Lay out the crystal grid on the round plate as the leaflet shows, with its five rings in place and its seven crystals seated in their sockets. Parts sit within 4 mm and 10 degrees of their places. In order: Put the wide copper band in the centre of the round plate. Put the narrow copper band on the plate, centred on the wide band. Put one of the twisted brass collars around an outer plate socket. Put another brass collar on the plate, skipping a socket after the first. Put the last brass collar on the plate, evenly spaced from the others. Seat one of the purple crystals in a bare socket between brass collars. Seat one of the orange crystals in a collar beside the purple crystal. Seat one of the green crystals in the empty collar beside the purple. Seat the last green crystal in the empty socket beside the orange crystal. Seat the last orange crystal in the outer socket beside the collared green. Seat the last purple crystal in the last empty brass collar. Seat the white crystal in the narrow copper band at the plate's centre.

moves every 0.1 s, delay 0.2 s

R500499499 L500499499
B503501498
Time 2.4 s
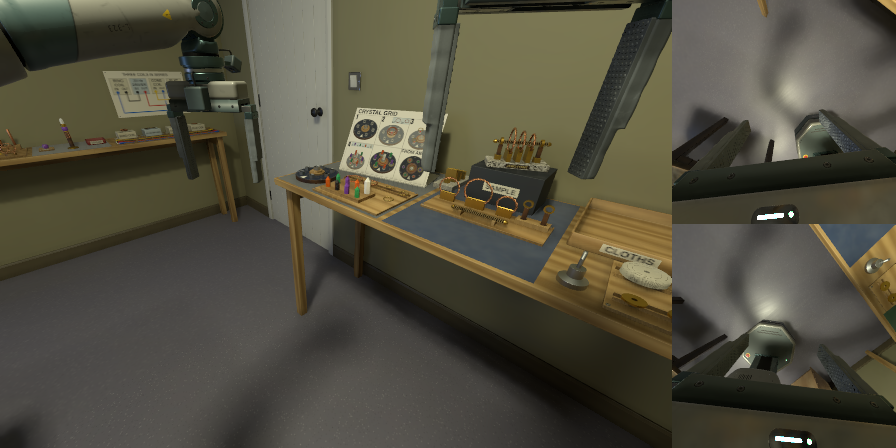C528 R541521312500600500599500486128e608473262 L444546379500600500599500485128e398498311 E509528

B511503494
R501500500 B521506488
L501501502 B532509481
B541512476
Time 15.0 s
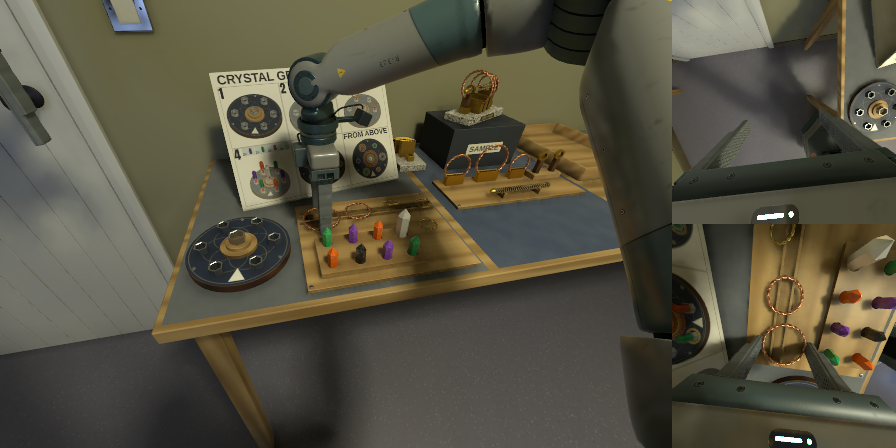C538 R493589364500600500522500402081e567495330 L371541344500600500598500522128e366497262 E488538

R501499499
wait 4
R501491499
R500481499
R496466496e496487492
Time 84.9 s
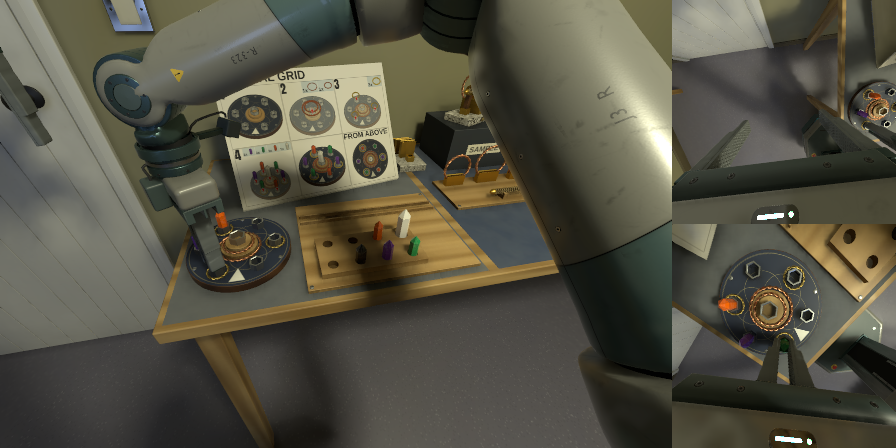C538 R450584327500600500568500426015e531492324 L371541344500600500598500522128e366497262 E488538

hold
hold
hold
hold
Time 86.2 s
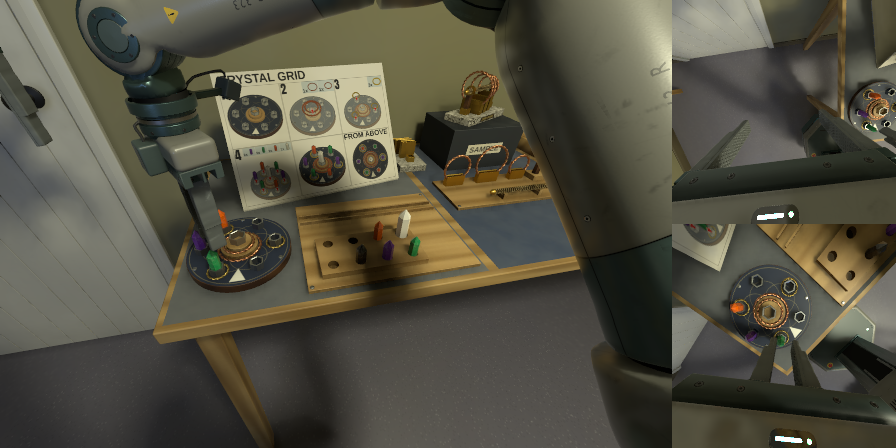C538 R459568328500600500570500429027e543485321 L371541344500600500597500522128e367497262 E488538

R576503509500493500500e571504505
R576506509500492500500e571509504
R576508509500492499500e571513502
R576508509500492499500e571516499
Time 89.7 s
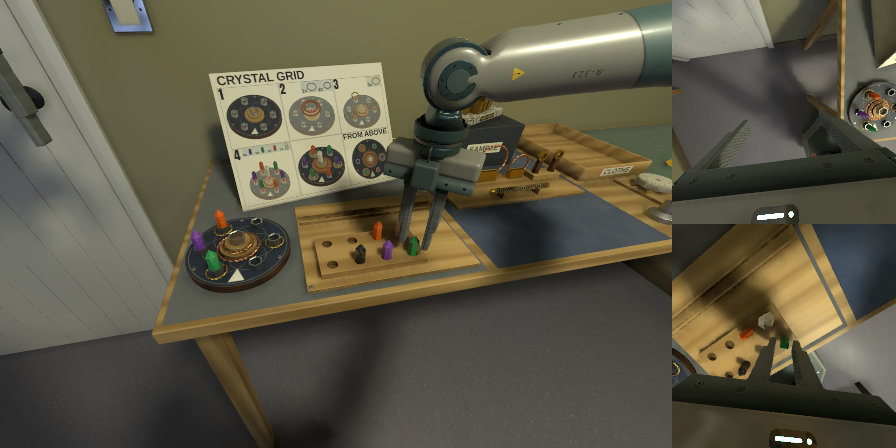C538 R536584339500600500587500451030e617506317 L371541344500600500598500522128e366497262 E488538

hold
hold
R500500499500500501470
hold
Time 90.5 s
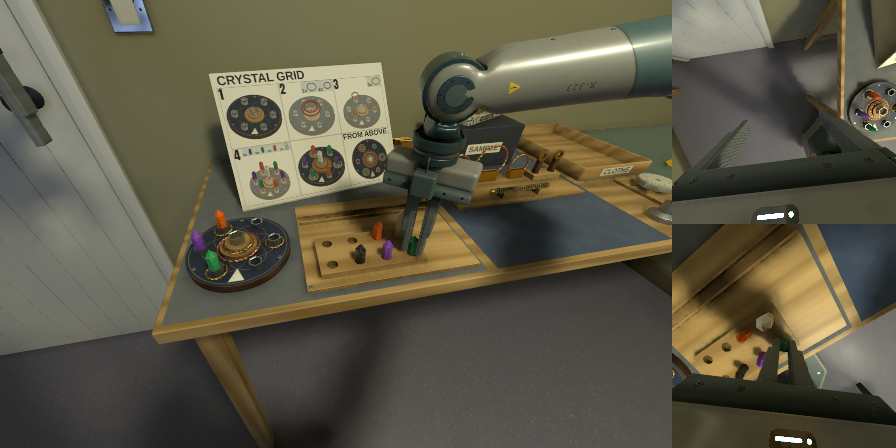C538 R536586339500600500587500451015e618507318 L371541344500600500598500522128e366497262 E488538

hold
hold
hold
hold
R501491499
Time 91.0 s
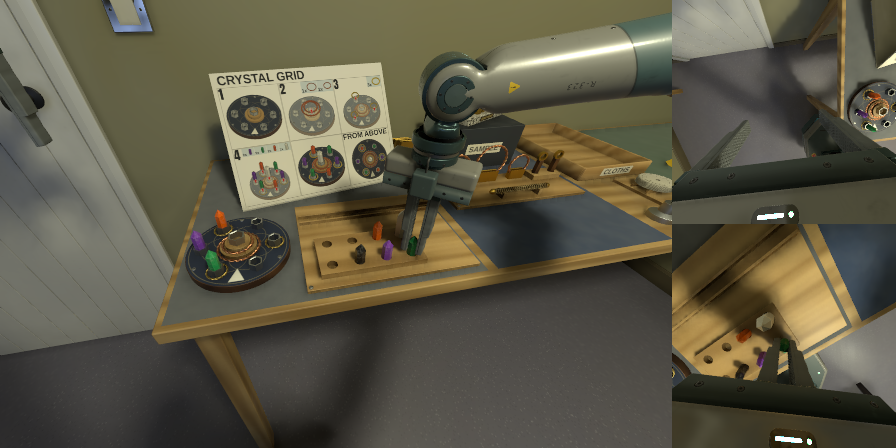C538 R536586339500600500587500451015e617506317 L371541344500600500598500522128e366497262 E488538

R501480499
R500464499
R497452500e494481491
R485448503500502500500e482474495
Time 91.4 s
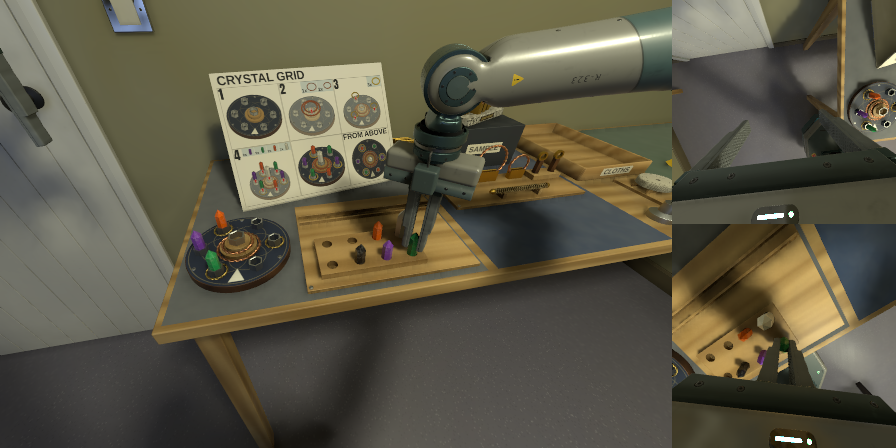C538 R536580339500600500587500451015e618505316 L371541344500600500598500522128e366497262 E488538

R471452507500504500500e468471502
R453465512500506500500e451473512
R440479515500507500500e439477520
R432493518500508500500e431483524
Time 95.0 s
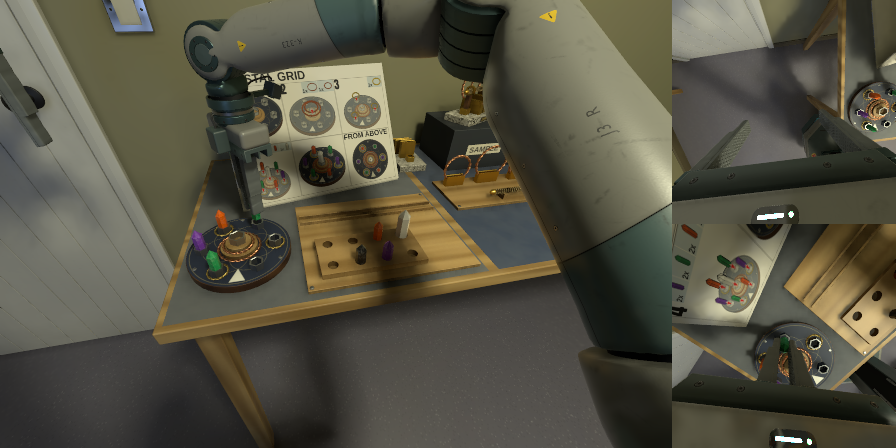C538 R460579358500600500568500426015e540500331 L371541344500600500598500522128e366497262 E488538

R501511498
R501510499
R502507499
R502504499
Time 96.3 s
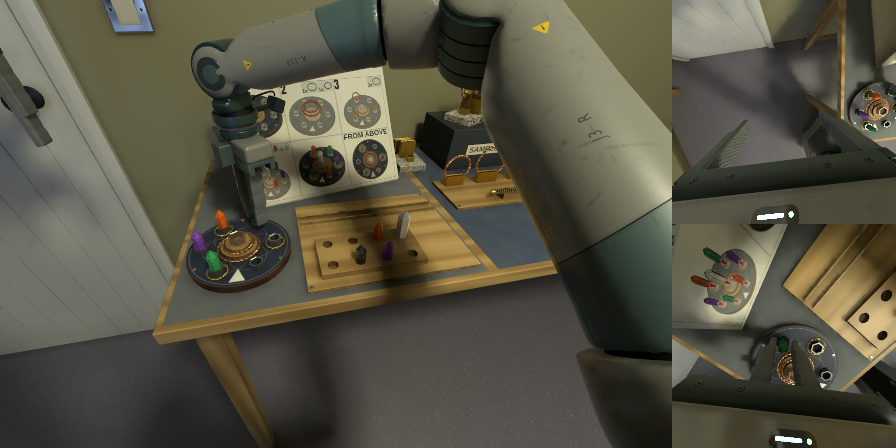C538 R460585358500600500568500426027e541502333 L371541344500600500598500522128e366497262 E488538

R502480499
R504465499
R509454498500501500500e503482489
R525455496500505500500e519477488
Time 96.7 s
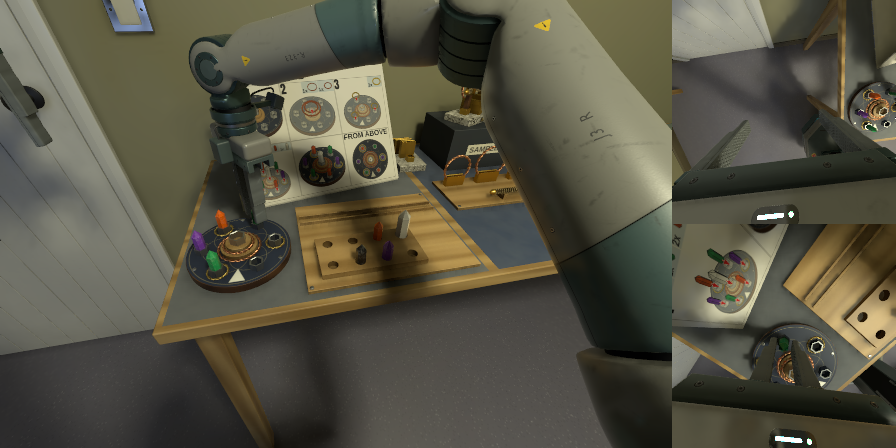C538 R460581358500600500568500426027e541500332 L371541344500600500598500522128e366497262 E488538

R543463493500510500503e537476488
R560480490500513500500e554480491
R570494489500515500500e563486493
R574505488499515500500e567491492
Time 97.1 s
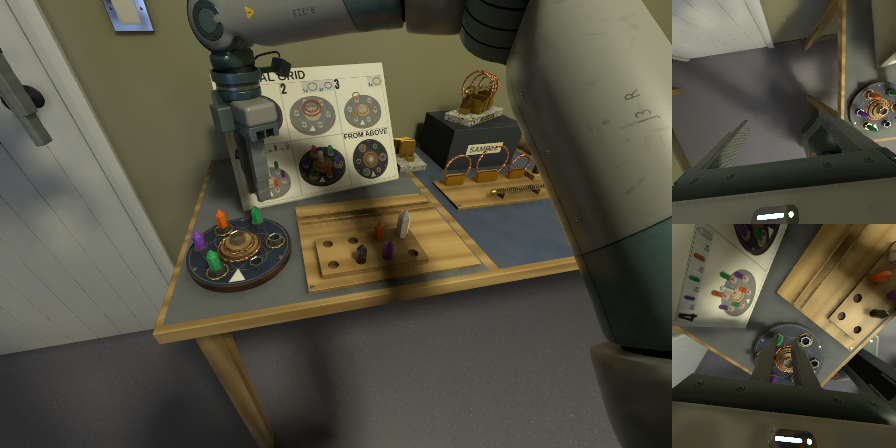C538 R471567357500600501561501421030e552492328 L371541344500600500597500522128e366497262 E488538

R575509488499516500500
R575512488499515499500
R575512487500515499500
R574514488500514499500e564503485
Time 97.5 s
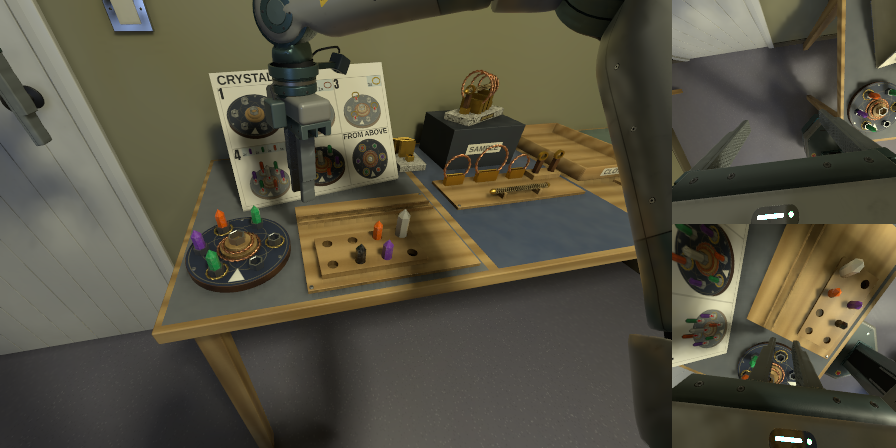C538 R494569354499600500547501412030e574489324 L371541344500600500598500522128e366497262 E488538

R569515488499513500500e560506484
R554516491499511500500
R537516493499509500500
R521512496500506499500
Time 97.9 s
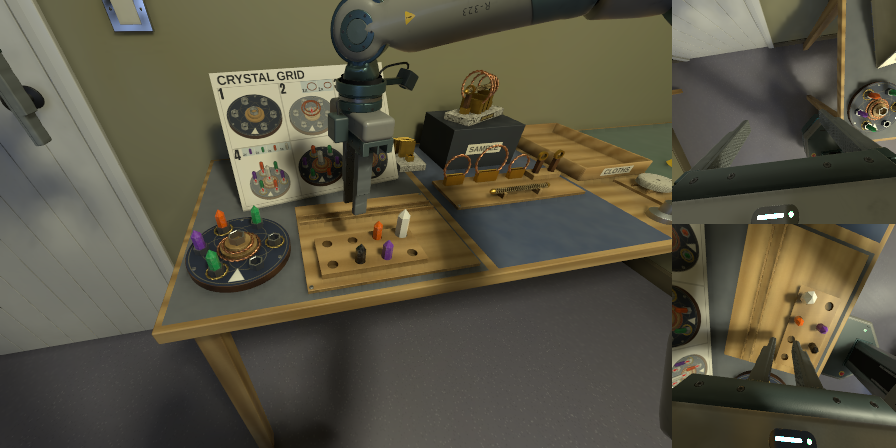C538 R514574351499600500535501406030e594490319 L371541344500600500598500522128e366497262 E488538

hold
hold
hold
hold
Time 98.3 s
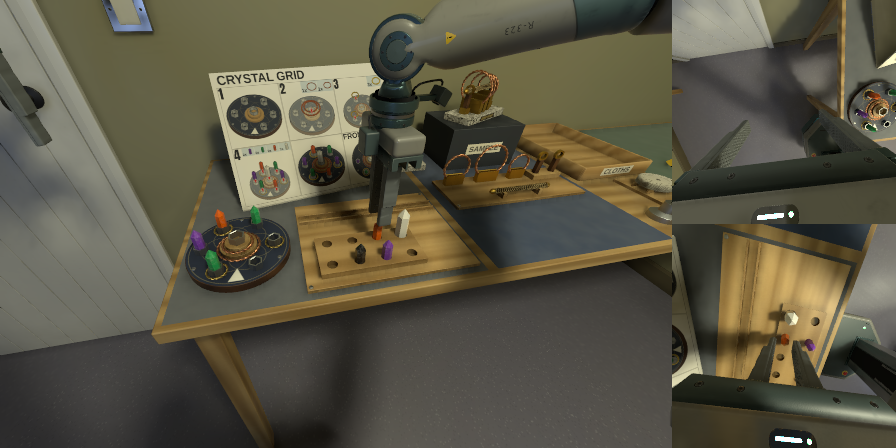C538 R521577350500600500528500404030e599491318 L371541344500600500597500522128e366497262 E488538

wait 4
R500500499
hold
hold
R499503498
R499508498500501500500
R499515498
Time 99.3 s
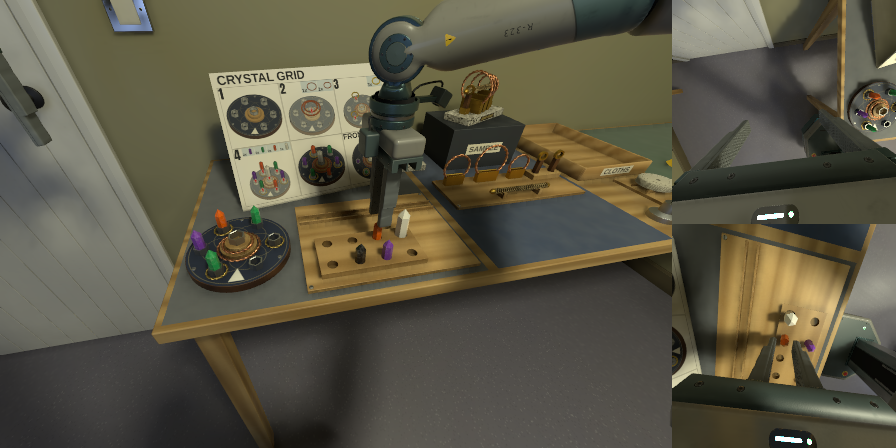C538 R521578350500600500528500404030e598491319 L371541344500600500598500522128e366497262 E488538

R499519498
R500519498
R500516498500501501500
R501511499
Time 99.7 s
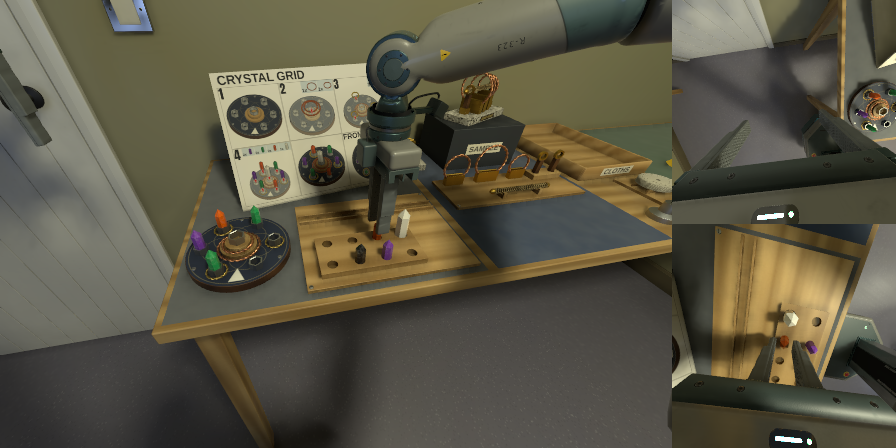C538 R521584349500600500527500404030e597493320 L371541344500600500598500522128e366497262 E488538

hold
R500502499500500500500
R500500499
R500499499500500500470
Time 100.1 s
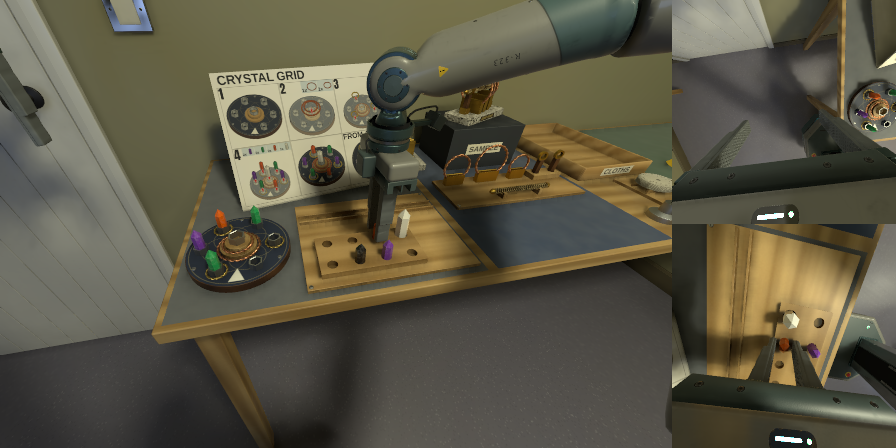C538 R521586349500600500527500404030e598495321 L371541344500600500598500522128e366497262 E488538

hold
R501499499
hold
hold
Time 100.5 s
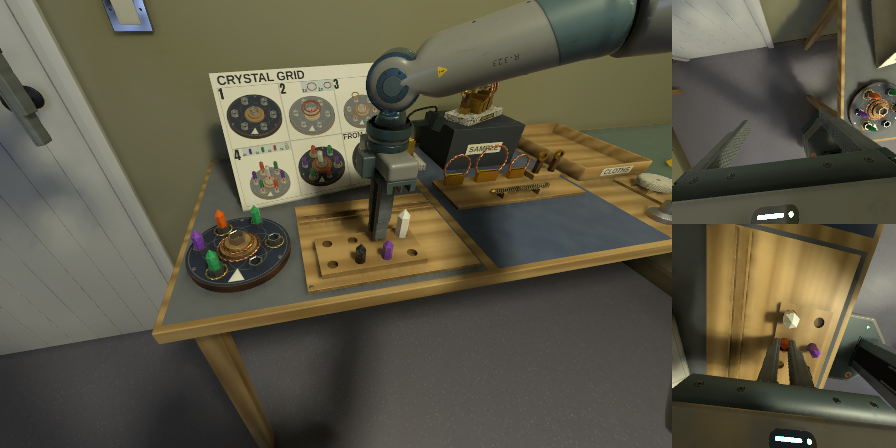C538 R521586349500600500527500404015e598495321 L371541344500600500598500522128e366497262 E488538

hold
R501491499e497495498
R500481499
R500467499
R497458498500499500500
R483461493500496500500e485485494
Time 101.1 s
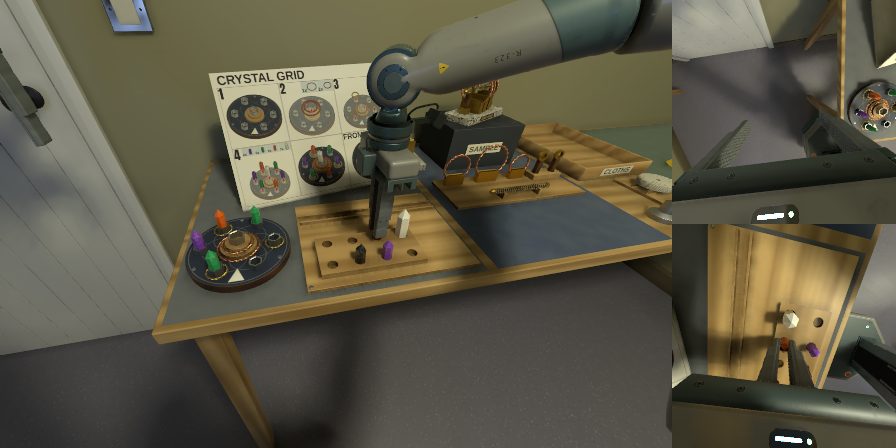C538 R520582349500600500527500404015e598492320 L371541344500600500598500522128e366497262 E488538

R467471488500491500500e470485500
R450486482500487500500e455487508
R439496478500485500500e446491513
R433503476500484500500e441495515
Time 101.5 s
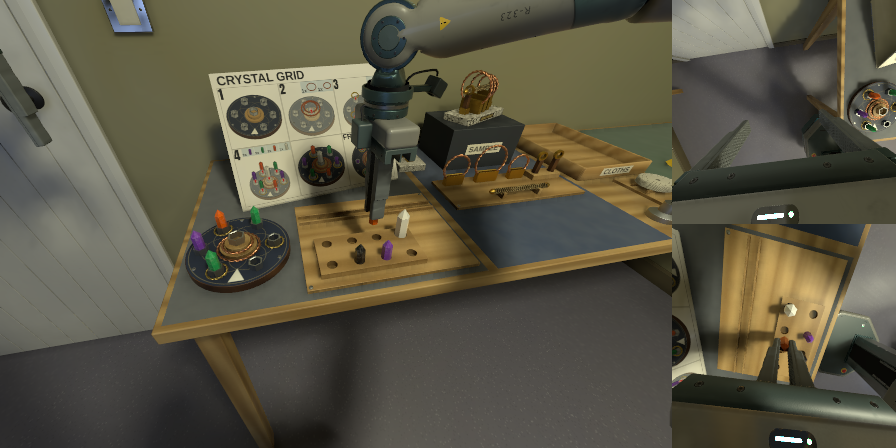C538 R514572347500600500532500405015e591487318 L371541344500600500597500522128e366497262 E488538

R431505475500483500500e438499514
R431506475500483501500e437501512
R432506475500483501500e437503510
R433507476500484501500e437505509
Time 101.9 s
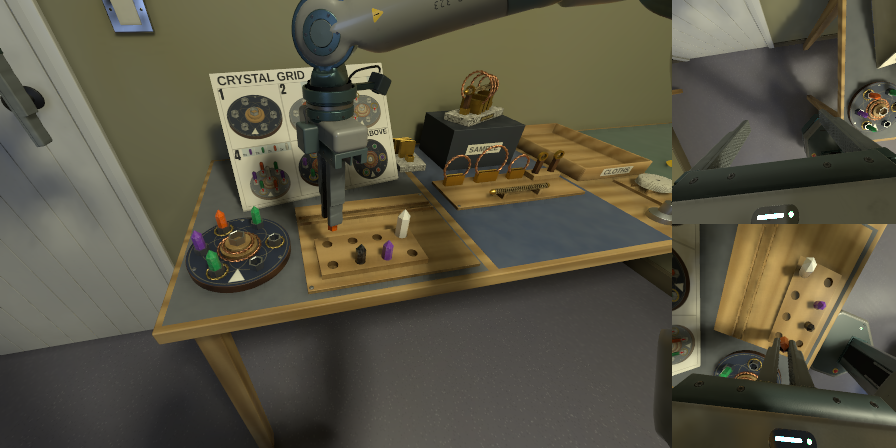C538 R493572340501600500548500412015e571485322 L371541344500600500597500522128e366497262 E488538

R437509477500485501500e440508507
R451512482500488501500e452510506
R468513488500491501500
R484510494
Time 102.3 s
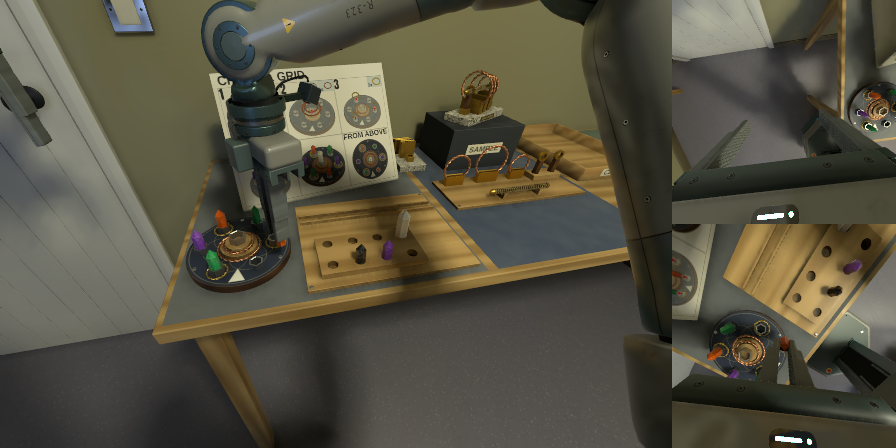C538 R470576331501600500564499423015e552487324 L371541344500600500598500522128e366497262 E488538

R495506497
hold
hold
hold
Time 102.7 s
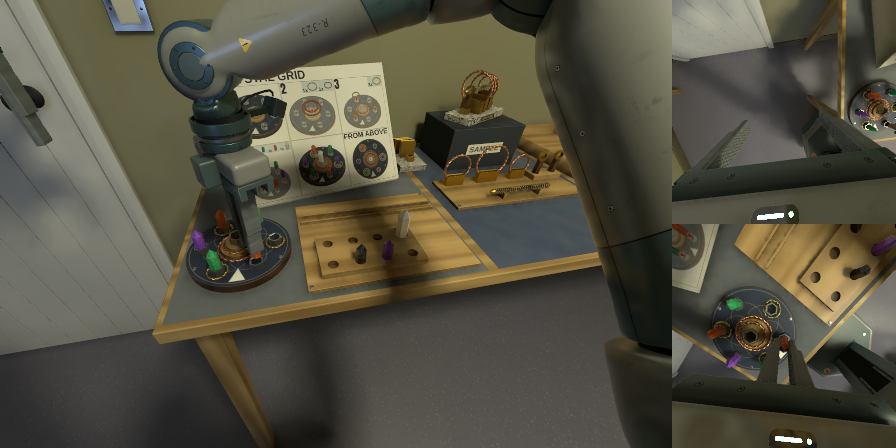C538 R466578330500600500568500426015e548488325 L371541344500600500597500522128e366497262 E488538

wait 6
R502499499
hold
hold
hold
hold
hold
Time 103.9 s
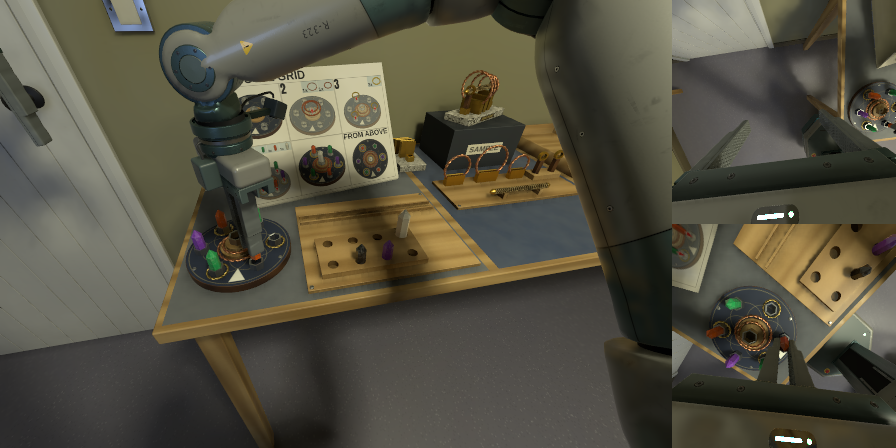C538 R466579330500600500568500426015e548488325 L371541344500600500598500522128e366497262 E488538

hold
R500502499
R499505499
R499509499
R500512499
R501512499
R501510499
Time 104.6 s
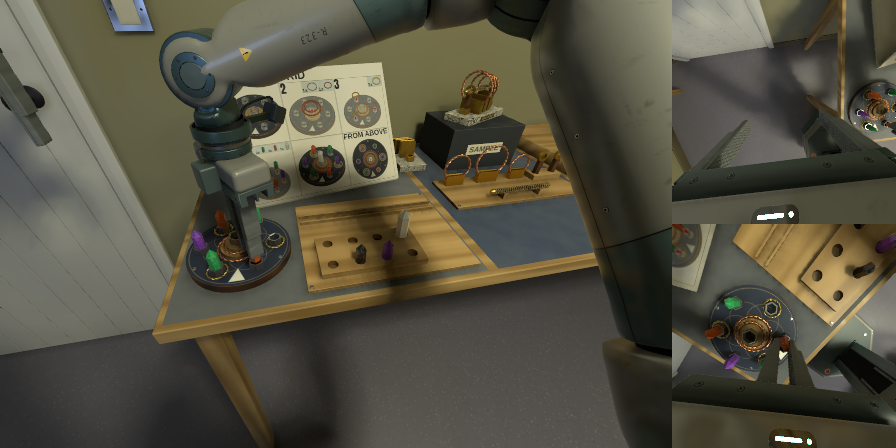C538 R466582330500600500568500426015e547490326 L371541344500600500598500522128e366497262 E488538

R501506499
R501503499
R501501499
hold
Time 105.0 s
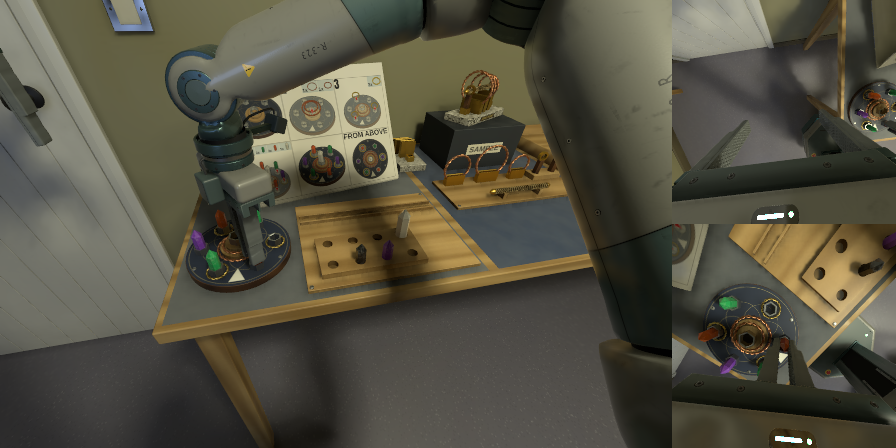C538 R466584330500600500567500426015e547491326 L371541344500600500598500522128e366497262 E488538

hold
hold
R501499499500500500512
hold
hold
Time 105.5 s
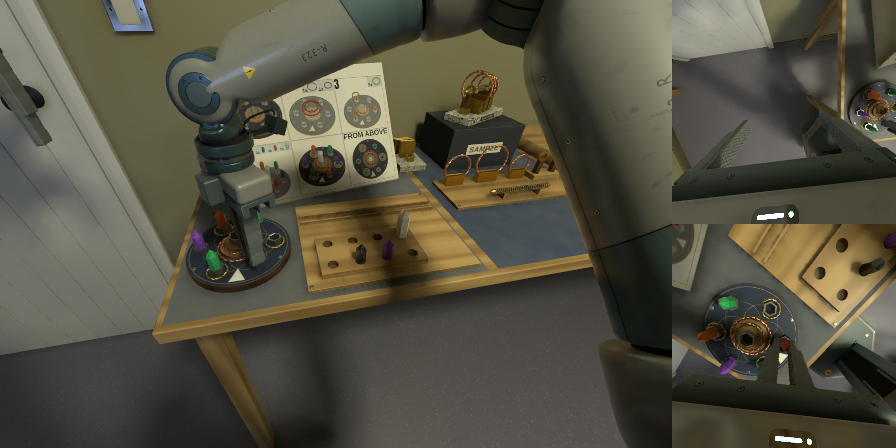C538 R466584330500600500567500426027e547491327 L371541344500600500598500522128e366497262 E488538

hold
R501495499
R501486499
R502473500
R503458500e507485489
R513451501e517482488
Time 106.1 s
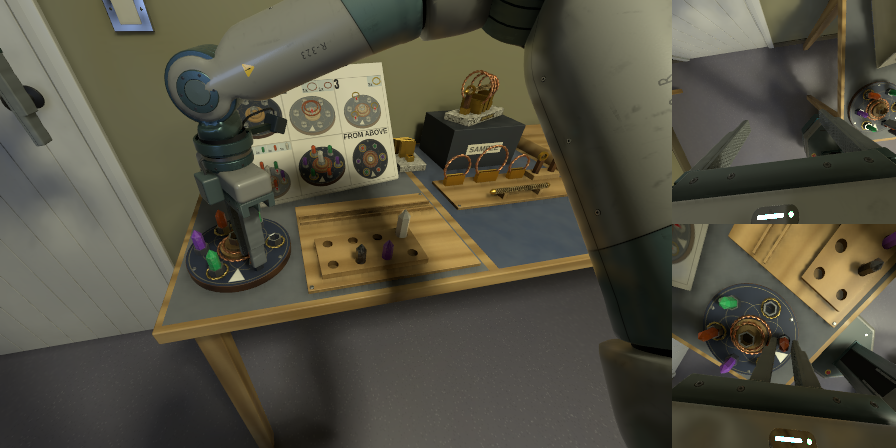C538 R466582330500600500568500426027e548490326 L371541344500600500598500522128e366497262 E488538

R529453502500497500500e531484489
R547465503500495500503e548490494
R562483505500494500500e560499498
R571498506500493500500e568506500
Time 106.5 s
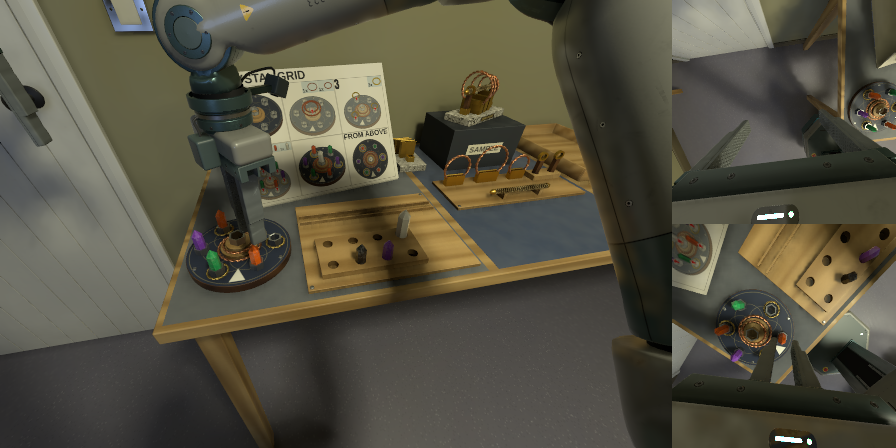C538 R471568330500600500569500427027e557484322 L371541344500600500598500522128e366497262 E488538

R575507507500493500500e570512500
R576511506500493500500e571516498
R575512506500493500500e571520496
R574515506500493499500e569523494
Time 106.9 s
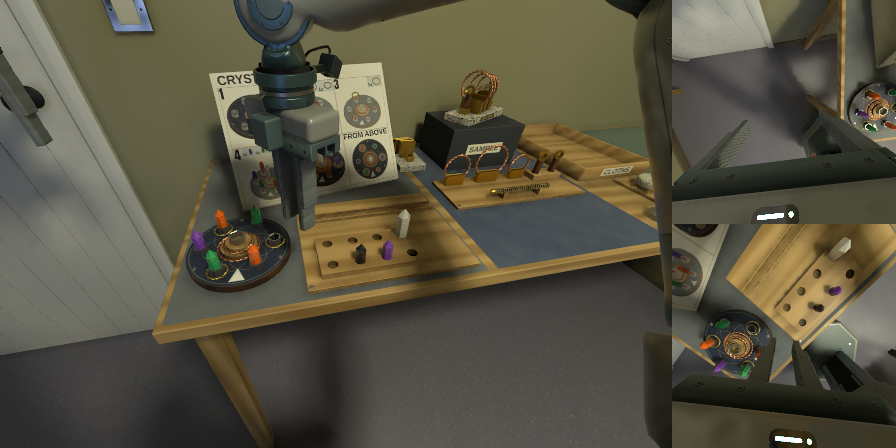C538 R495567333499600500574501433030e579486322 L371541344500600500598500522128e366497262 E488538

R572518506500493499500e566526492
R561521505500494499500e555526493
R544521503e538522496
R525518501500497499500e520515500
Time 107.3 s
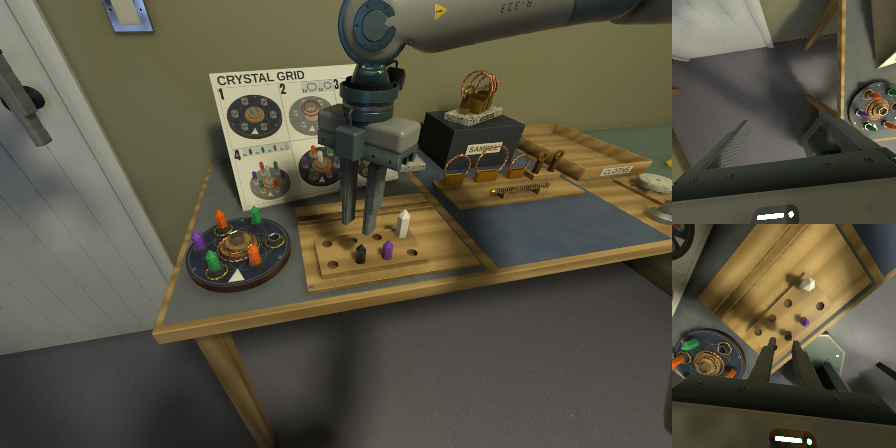C538 R518573336499600500579501439030e601494319 L371541344500600500598500522128e366497262 E488538

R512512500
hold
hold
hold
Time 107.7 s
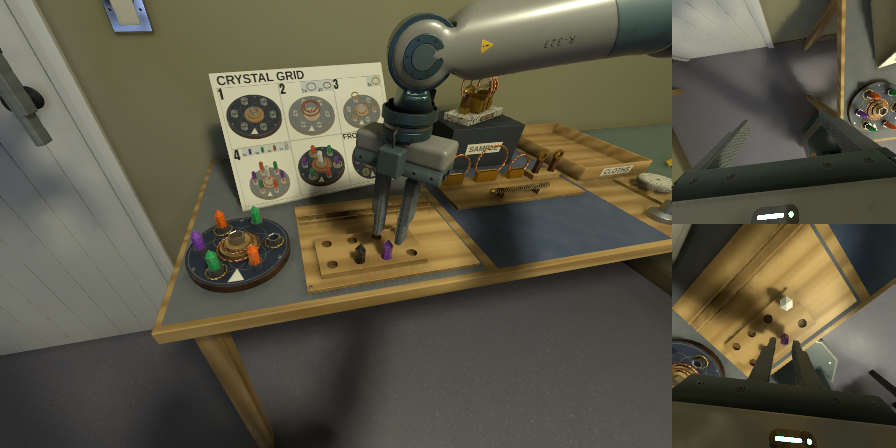C538 R524578336500600500581500441030e607498319 L371541344500600500598500522128e366497262 E488538

hold
R500499499
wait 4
R500499499
hold
hold
R500503499
R499508498
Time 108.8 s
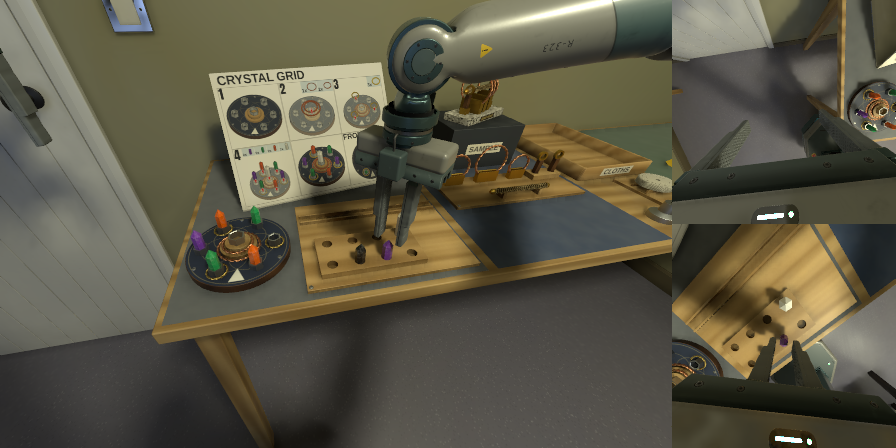C538 R524578336500600500581500441030e607498319 L371541344500600500597500522128e366497262 E488538

R499515498
R499519498500499500500
R500519498
R500516498
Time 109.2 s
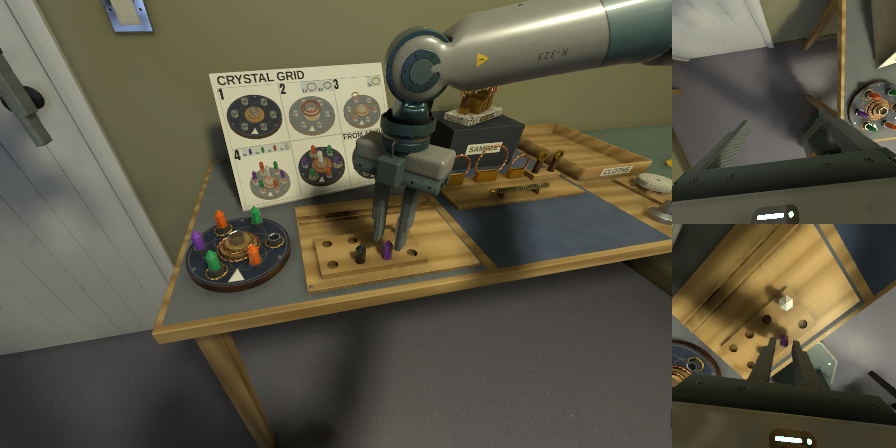C538 R524582336500600500581500441030e606499321 L371541344500600500598500522128e366497262 E488538

R501511499
hold
hold
hold
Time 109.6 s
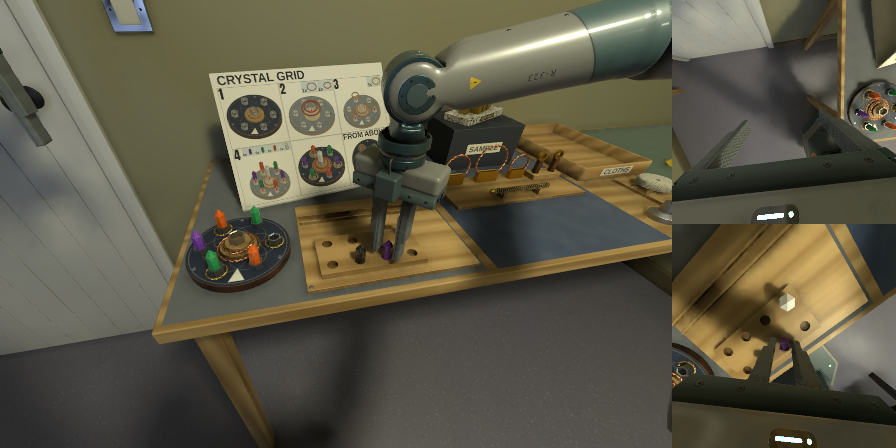C538 R524586336500600500582500442030e606501322 L371541344500600500598500522128e366497262 E488538

R500500499500500500470
hold
hold
hold
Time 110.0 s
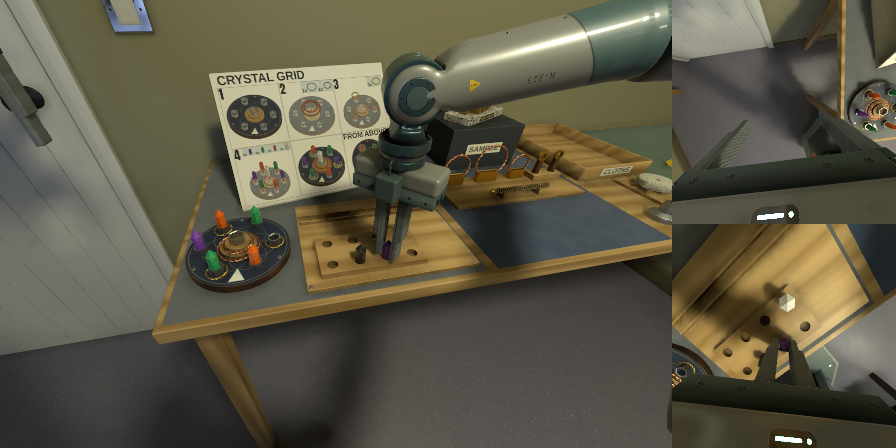C538 R523586336500600500582500442015e606502322 L371541344500600500598500522128e366497262 E488538

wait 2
R501492499e500496497
R500482499e499492495
R500467499e500486490
R497456500e497482489
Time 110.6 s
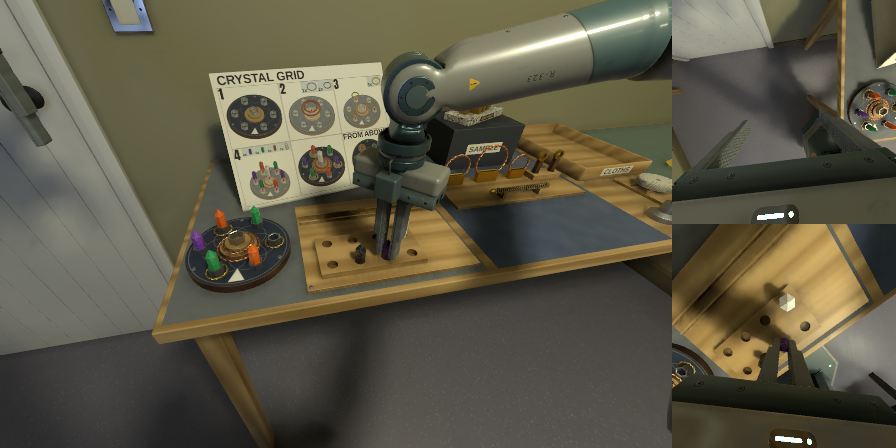C538 R523583336500600500581500442015e606500321 L371541344500600500597500522128e366497262 E488538

R486454502500502500500
R471458505500504500500
R454473509500505500500
R442489511500507500500e441485516
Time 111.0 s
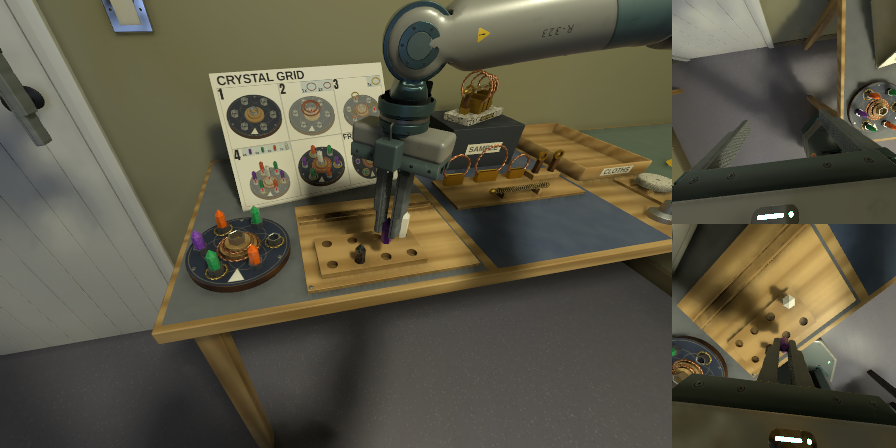C538 R518570337500600500580500440015e602494319 L371541344500600500598500522128e366497262 E488538

R435502512500507500500e434491519
R432509513500508501500e431495518
R432512513501507501500
R432513513501507501500
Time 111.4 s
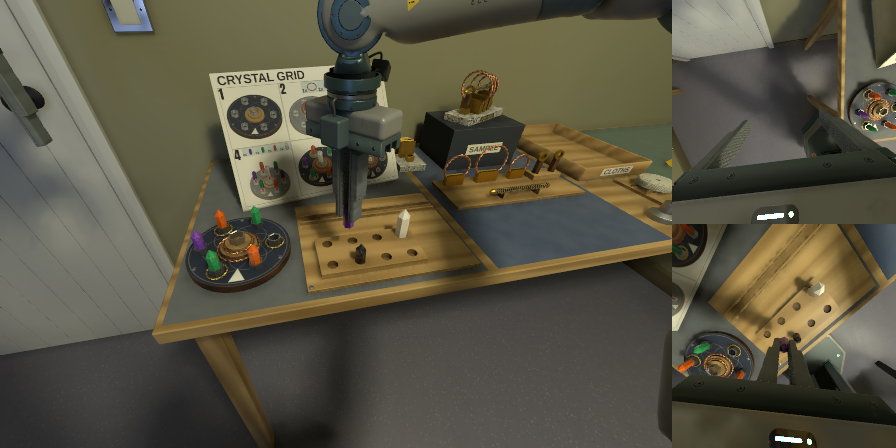C538 R498570341501600499575499434015e583490323 L371541344500600500597500522128e366497262 E488538

R434515513501507501500
R439517512501507501500e437511512
R453517509501506501500e451510509
R469515506501504501500e467509506
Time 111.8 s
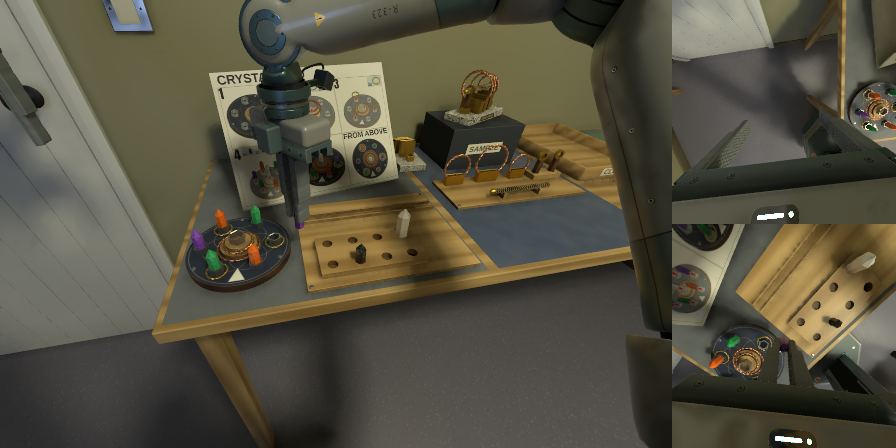C538 R479574344501600499570499429015e561492328 L371541344500600500598500522128e366497262 E488538

R485511503
hold
hold
hold
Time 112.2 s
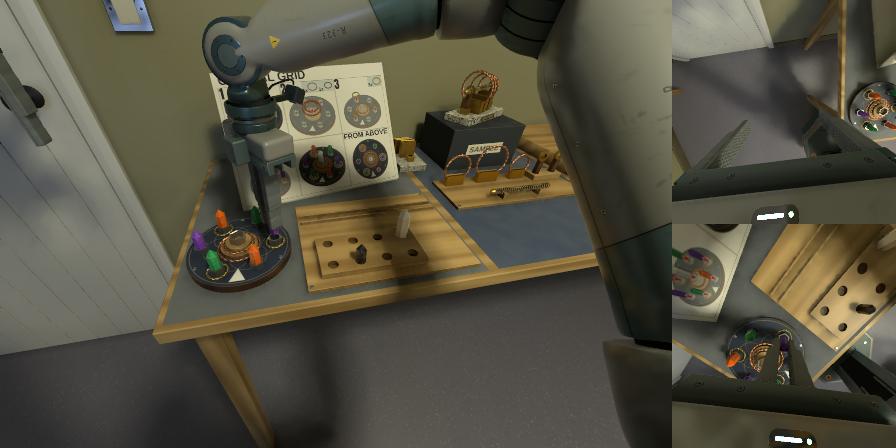C538 R471578346500600500568500426015e553494329 L371541344500600500597500522128e366497262 E488538

R501500499
hold
hold
hold
hold
R502499499
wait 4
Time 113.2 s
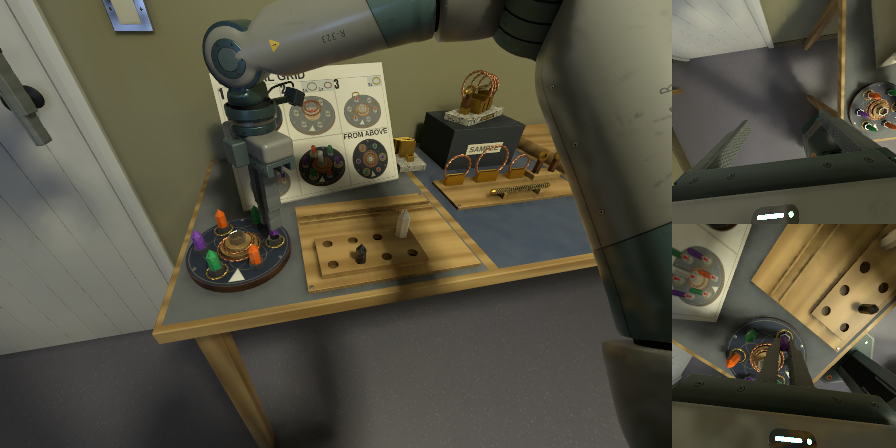C538 R471579346500600500568500426015e553494329 L371541344500600500598500522128e366497262 E488538

R501499499
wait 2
R501502499500501500500
R501505498
R501509498
R501511499
R501512499
R501510500
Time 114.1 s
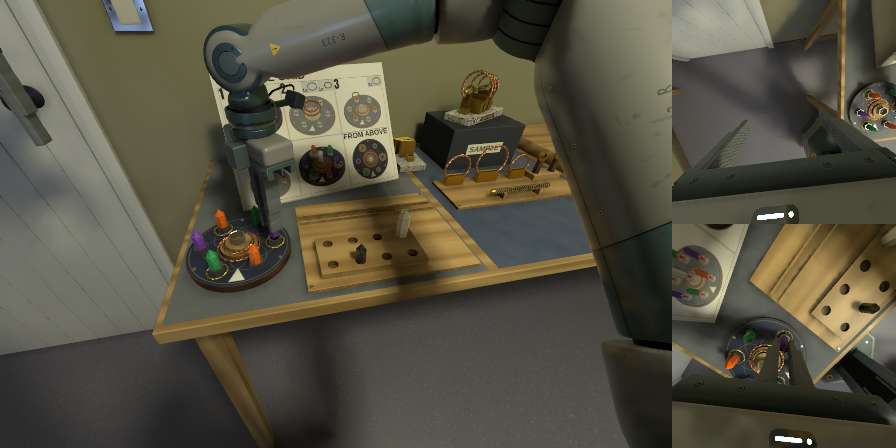C538 R471581346500600500567500426015e553495330 L371541344500600500598500522128e366497262 E488538

R501507499
R501504499
hold
hold
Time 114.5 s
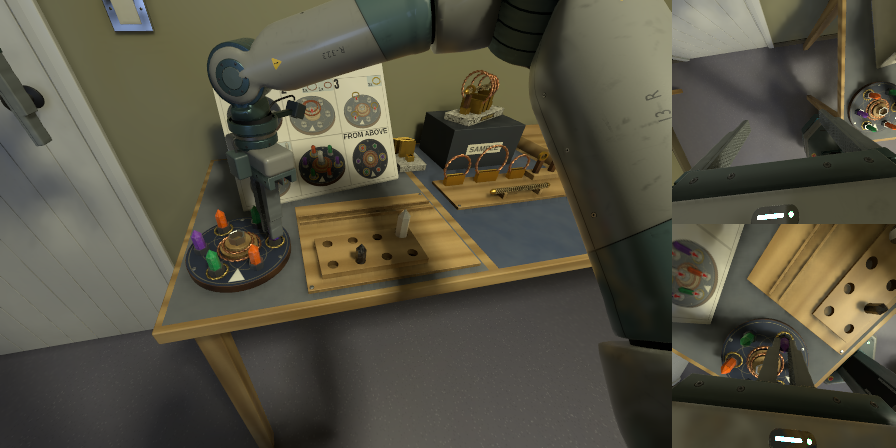C538 R471584346500600500567500426015e552496331 L371541344500600500598500522128e366497262 E488538

hold
R501500499500500500512
hold
hold
hold
